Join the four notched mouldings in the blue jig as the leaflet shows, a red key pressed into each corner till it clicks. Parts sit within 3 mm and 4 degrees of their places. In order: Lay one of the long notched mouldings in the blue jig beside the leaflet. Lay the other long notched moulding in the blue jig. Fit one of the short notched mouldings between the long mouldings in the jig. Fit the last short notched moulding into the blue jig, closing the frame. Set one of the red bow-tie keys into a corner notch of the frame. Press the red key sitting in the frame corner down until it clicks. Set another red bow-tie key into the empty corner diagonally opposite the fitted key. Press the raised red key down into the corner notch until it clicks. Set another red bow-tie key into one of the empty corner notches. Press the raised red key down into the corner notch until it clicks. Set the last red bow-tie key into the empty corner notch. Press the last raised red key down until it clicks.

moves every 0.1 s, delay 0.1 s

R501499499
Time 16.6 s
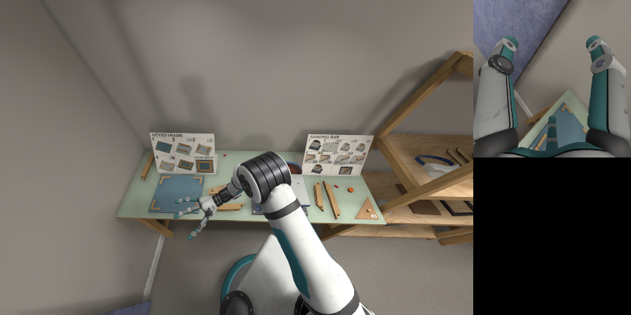C554 R442687301414519452457526587158t500410647i585472647m553573647r447573647l415472647e516581295

Ri502499499l498499499
Ri510497495l490497495
Ri519494489l481494489
Ri518494489l482494489
Ri516495489l484495489
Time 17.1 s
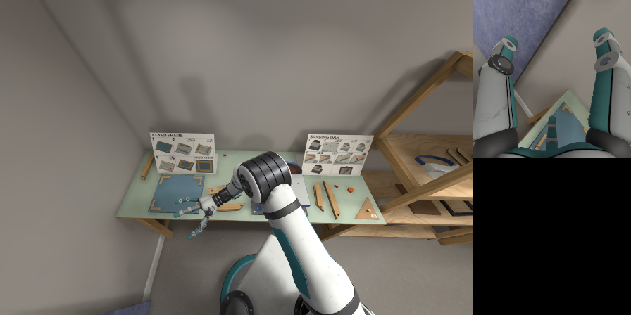C554 R442687301414519452457526587158t500410647i601467638m553573647r447573647l399467638e516581295

Ri511496491l489496491
Ri507498494l493498494
hold
hold
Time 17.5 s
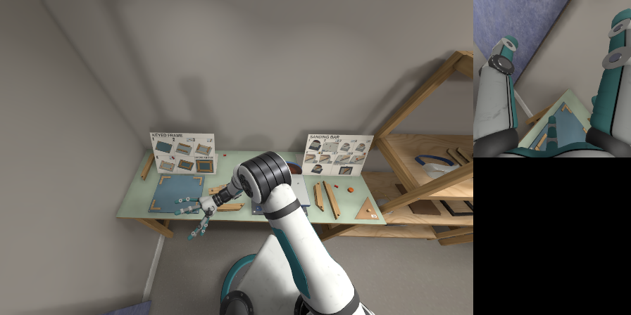C554 R442687301414519452457526587158t500410647i612464630m553573647r447573647l388464630e516581295

R503494511505500501500t500504500m498497500r502497500
R507487529513499502500t500507500m496494500r504494500
R513480544520499502500t500510500m494492500r506492500
R517476551523499501500t500510500m494492500r506492500
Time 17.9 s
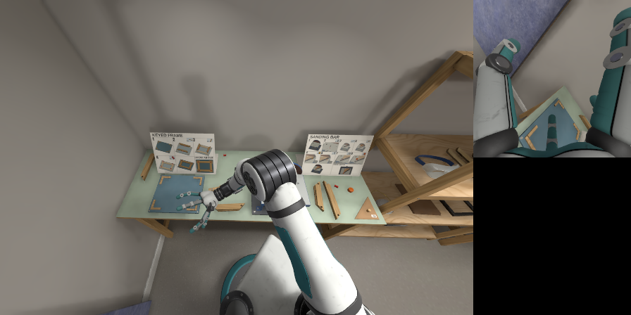C554 R445683312414525455456510589149t500418647i612464629m548567647r452567647l388464629e521577295

R520474553524499500500t500508500m494492500r506492500
R522475552523499500500t500506500m494492500r506492500
R524475550523500499500t500505500m494491500r506491500
R527474549523500498500t500506500m494491500r506491500
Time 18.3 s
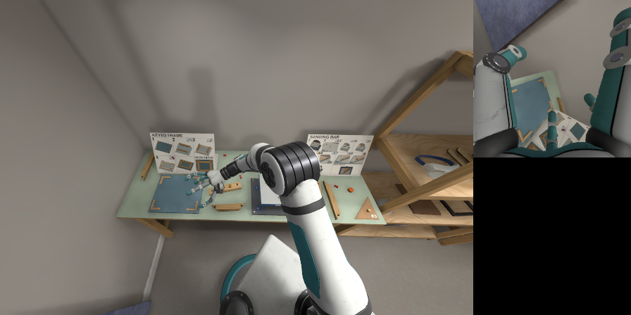C554 R454673335415539465455479587125t500427647i612464629m541556647r459556647l388464629e530570294

R530473547522500497500t500507500m494491500r506491500
R532474546521500496500t500508500m493491500r507491500
R535474544521500495500t500508500m493491500r507491500
R537474541521500495500t500508500m493491500r507491500
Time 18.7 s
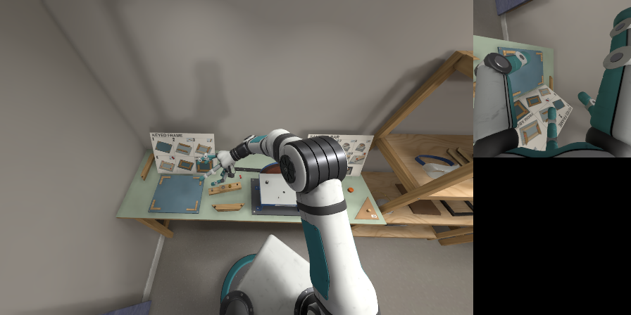C554 R468662356418553480453456576101t500437647i612464629m533545647r467545647l388464629e538564292

R539474539520501494500t500508500m493491500r507491500
R541475537519501493500t500508500m493491500r507491500
R544475535519501492500t500508500m493491500r507490500
R546476533518501492500t500509500m493490500r507490500
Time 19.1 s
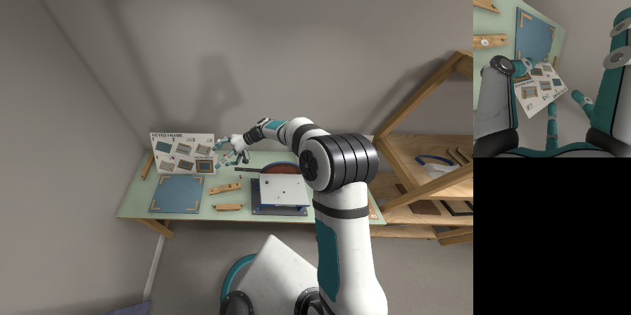C554 R486652374423564497448440561076t500447647i612464629m525535647r475535647l388464629e546558289

R548477530517501491500t500510500m497495500r503495500
R550479527516500490500t500511499m497495499r503496499
R552480525516501489500t500511499
R554481522515501489500t500502500m499499500
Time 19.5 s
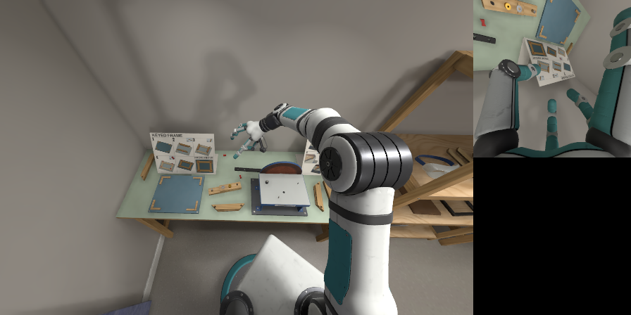C554 R508644387433573514439435546057t500460646i612464629m521528647r479528646l388464629e552554285

R556483519514501488500t500506498i498500502m495493498r505493498l502500502
R557485516513501488500t500501500i501500500m499499500r501499500l499500500
R558487512512500487500t500504500
R560489509511500486500
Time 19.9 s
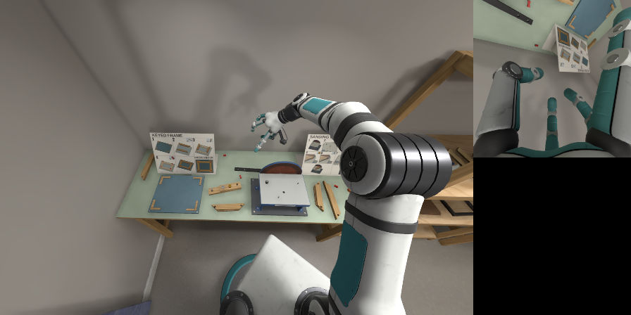C554 R533638395446579529429439534050t500463646i613464629m519525646r481526646l387464629e559550281

R561491506509501486500m499499500r501499500
R561493502508501486500t500510497i498500501m494492497r505492497l502500501
R561497499507500486500t500500501i501499499m501501500r499501500l499499499
R561499495506500486500t500499501i503499497r498503501l497499497
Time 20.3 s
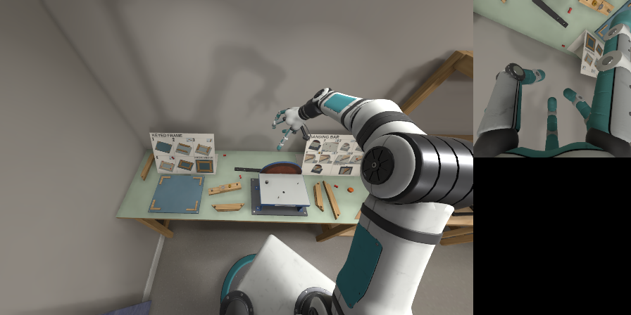C554 R559635398463584540417451527041t500470645i609464633m516522645r484522645l391464633e564548278

R561502491505500486500i504499496l496499496
R560504488504500485500
R559507485502499485500i503499497
R558509481501499486500l496499497
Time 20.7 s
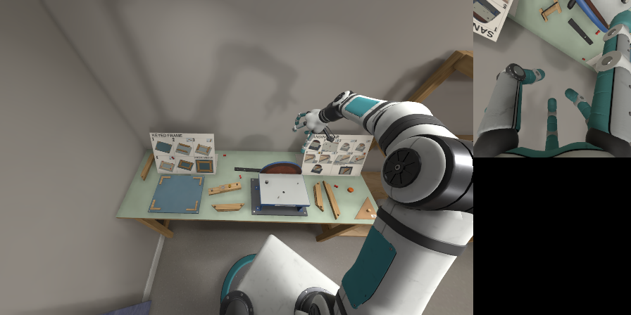C554 R586638394481588544408468523050t500467646i610464632m520527646r481527646l390464632e570546274

R557512478500499486500
R555514475499498486500i502499498l498499498
R553516472497498487500
R551517469496498488500
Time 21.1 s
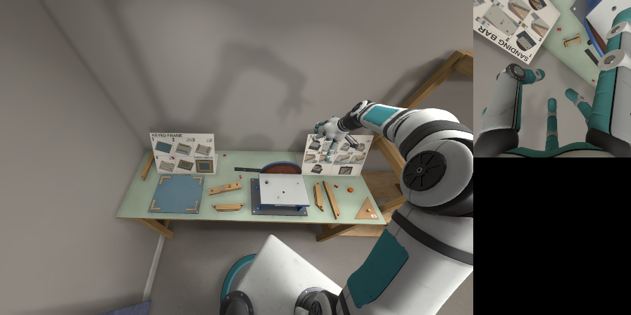C554 R610644384496590543403486521050t500467647i613463629m520527646r481527646l387463629e575546271

R549518466496497488500
R547520463495497488500
R544521461495496489500
R542521459494496490500
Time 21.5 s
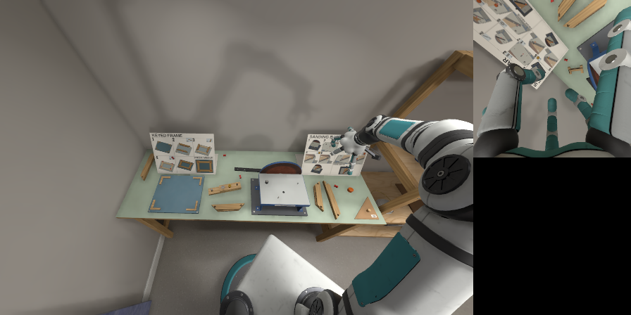C554 R631653369509593537401504516050t500467647i613463629m520527646r481527646l387463629e580545268

R539521458493496490500
R535521458493495491500
R528518462494495493500
R521514468495496494500
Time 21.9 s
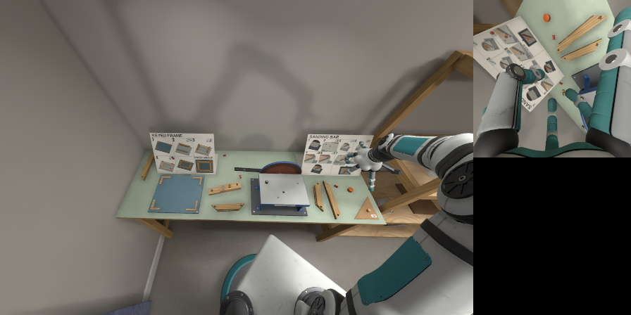C554 R646662352518594529402517508050t500467647i613463629m520527646r481527646l387463629e584545265

R513509479497498496500
hold
R501500497
hold
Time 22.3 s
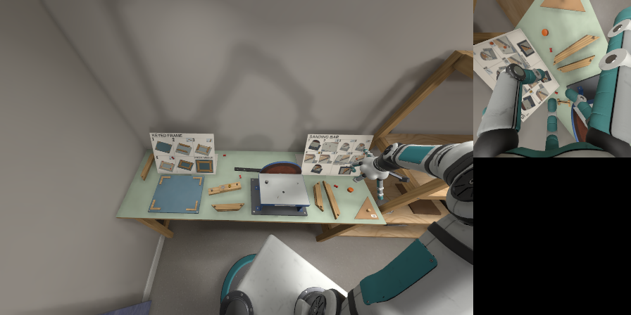C554 R649664347521594527402521505050t500467647i613463629m520527646r481527646l387463629e585545264

hold
hold
hold
R500498497
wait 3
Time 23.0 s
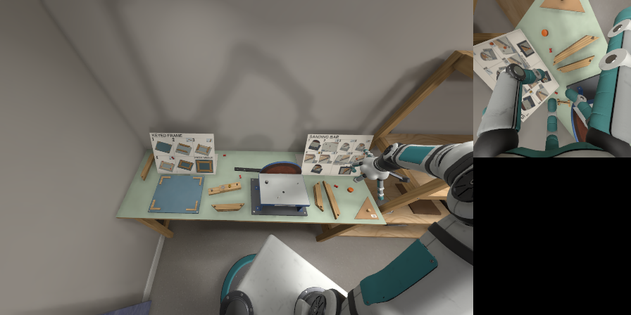C554 R649664346521594527402521505050t500467647i613463629m520527646r481527646l387463629e585545264

hold
R500501499
R500506498e500508501
R500511498e500514500
R500515498e500518500
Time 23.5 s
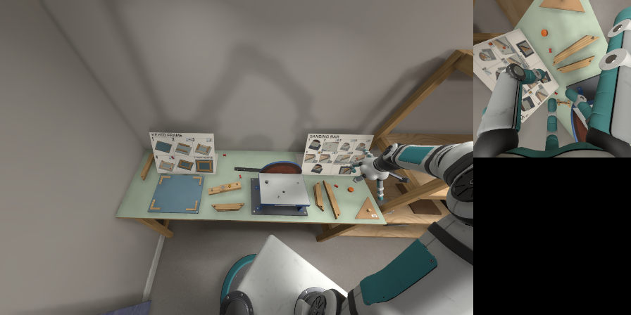C554 R649664346521594527402521505050t500467647i613463629m520527646r481527646l387463629e585545264

R500518499e500520501
R500523499e501523502
R500526499e502524503
R500523498e502523502
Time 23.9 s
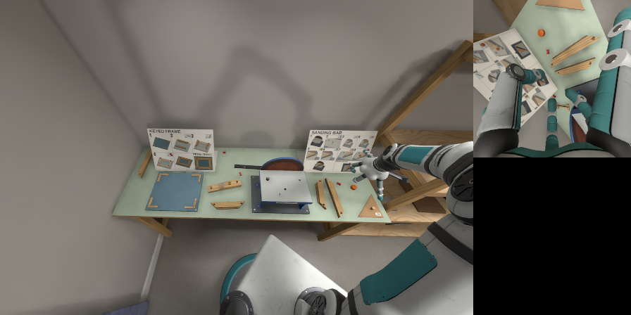C554 R649665346521594527402521505050t500467647i613463629m520527646r481527646l387463629e585546265

R500522498e501522501
R500521498e501522501
R500519498e500521501
R500519499e500521501
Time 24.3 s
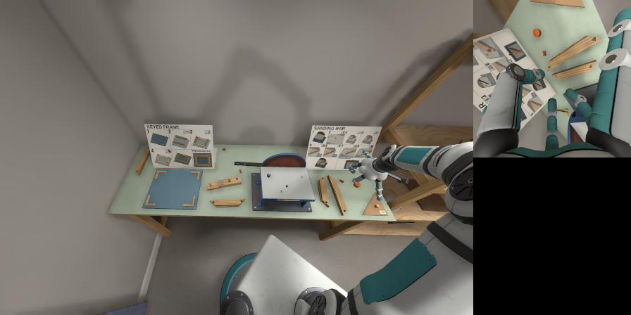C554 R649666346521594527402521505050t500467647i613463629m520527646r481527646l387463629e585546265

R500519499e500521501
R500518499e500521500
R500519498e500521500
R500519498e500522501
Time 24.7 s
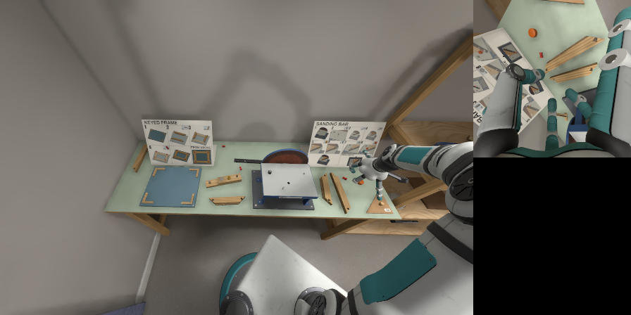C554 R649666346521594527402521505050t500467647i613463629m520527646r481527646l387463629e585546265

R501520499e501522501
R501519499e501522501
R500521498e501522501
R500521498e500522501
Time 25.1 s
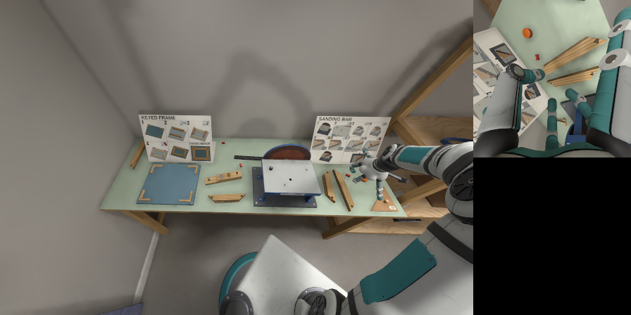C554 R649666346521594527402521505050t500467647i613463629m520527646r481527646l387463629e585546265

R500521499e500522501
R500520499e500522501
R500519499e500521500
R500520498e500521501
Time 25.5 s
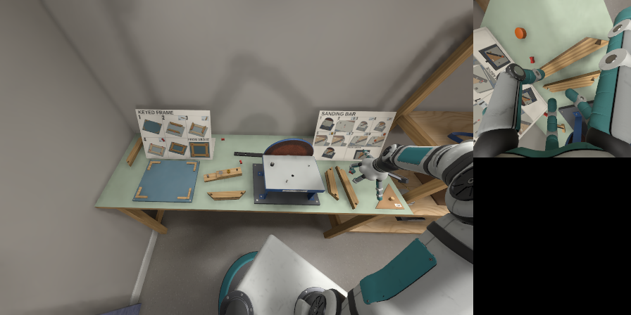C554 R649666346521594527402521505050t500467647i613463629m520527646r481527646l387463629e585546265

R500519499e500521501
R500520499e500521501
R500519499e500521501
R500520498e500521501
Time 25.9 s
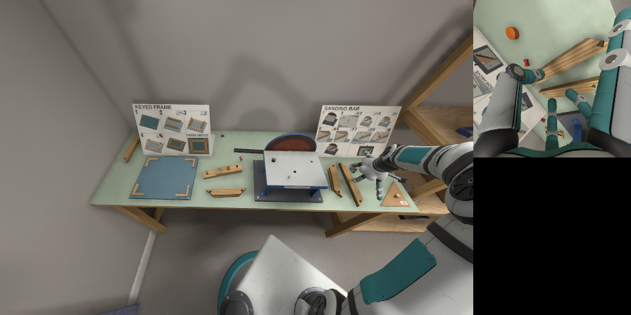C554 R649666346521594527402521505050t500467647i613463629m520527646r481527646l387463629e585546265

R500518498e500521500
R500514499e499520499
R500509499e498515498
R500505499e499508500
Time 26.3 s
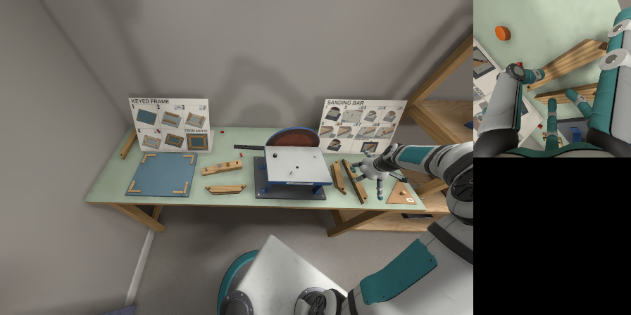C554 R649664346521594527402521505050t500467647i613463629m520527646r481527646l387463629e585545264

hold
hold
hold
hold
R503502502495500504500
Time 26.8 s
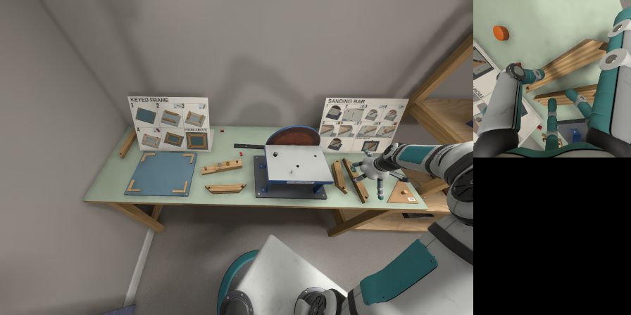C554 R649664346521594527402521505050t500467647i613463629m520527646r481527646l387463629e585545264

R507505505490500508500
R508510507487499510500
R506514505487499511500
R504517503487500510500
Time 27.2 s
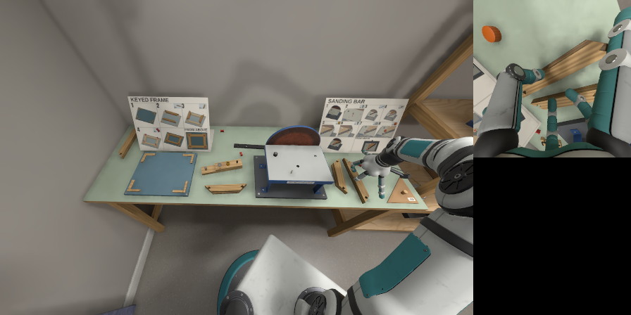C554 R652667348510599513401510502050t500467647i613463629m520527646r481527646l387463629e592554273

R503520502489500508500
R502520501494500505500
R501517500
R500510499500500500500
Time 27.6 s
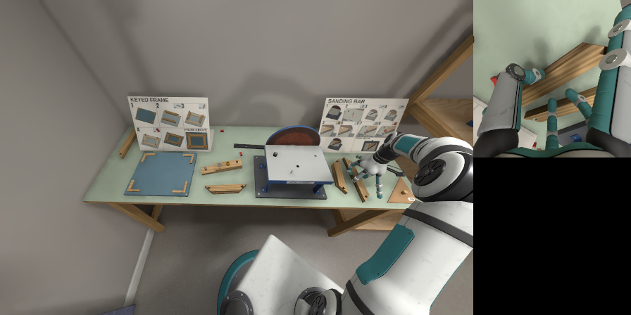C554 R652676349500600500400500502050t500466647i613463629m520527646r481527646l387463629e597564279

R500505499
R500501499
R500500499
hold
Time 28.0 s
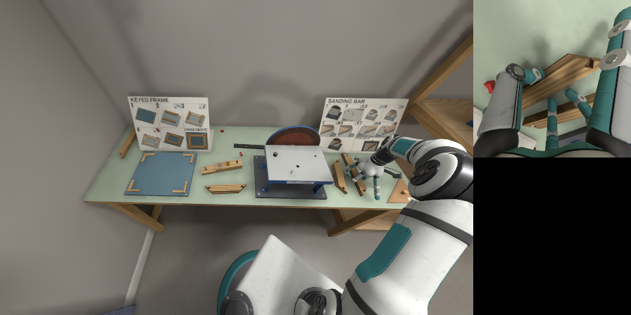C554 R652678349500600500400500502051t500466647i613463629m520527646r481527646l387463629e597565280

hold
hold
R500489499
R500479499
R501474502
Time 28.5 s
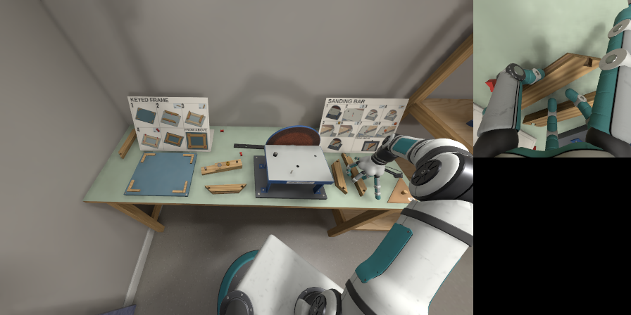C554 R652674349500600500400500502051t500466647i613463629m520527646r481527646l387463629e596563278

R502477507
R504486516
R505498522
R504512517
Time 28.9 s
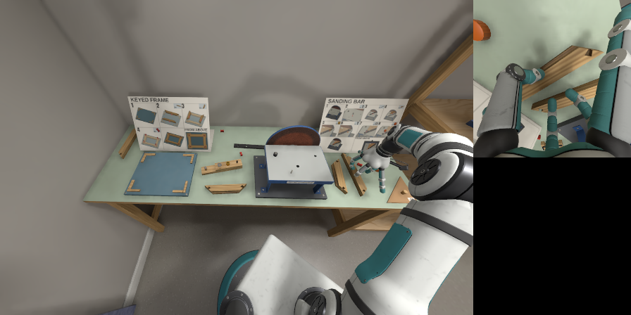C554 R654668356500600500400500502051t500466647i613463629m520527646r481527646l387463629e597566281

R502521508
R500521501
R500516499
R500509498
